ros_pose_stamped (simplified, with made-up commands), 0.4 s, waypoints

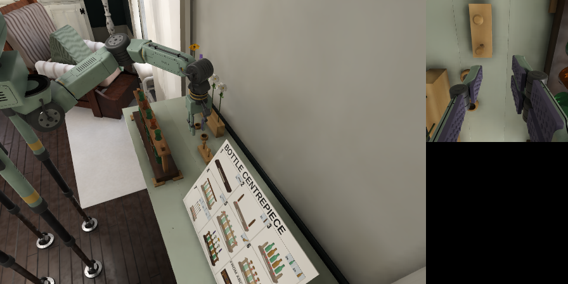R 740 -159 148, -1 0 -100, -100 -1 1, 36. Base. Camera 461 -826 781, 33 63 -70, 91 -41 6
pose: {position: {x: 0.7404, y: -0.1593, z: 0.1479}, orientation: {x: 0.711, y: -0.704, z: -0.005, w: 0.002}}
gripper: {position: 0.0356}
base: {forward: 0.0000, left: 0.0000, turn_left: 0.000}

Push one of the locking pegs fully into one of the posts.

pose: {position: {x: 0.7700, y: -0.2151, z: 0.1021}, orientation: {x: 0.711, y: -0.704, z: 0.000, w: 0.000}}
